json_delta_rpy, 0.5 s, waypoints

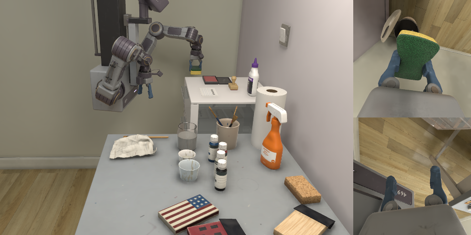R 173 -54 830, 0 0 -100, 82 -57 0, 72. L 378 367 866, 0 0 -100, -98 -21 0, 42. Base. Camera 598 -1579 1381, -15 91 -40, 98 18 2

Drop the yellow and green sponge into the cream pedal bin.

{"right": {"position": {"x": -0.2, "y": -0.1, "z": -25.3}}, "left": {"position": {"x": -0.1, "y": 0.0, "z": -25.0}, "grip": 0.56}, "base": {"forward": 0.0, "left": 0.1, "turn_left": 0.0}}
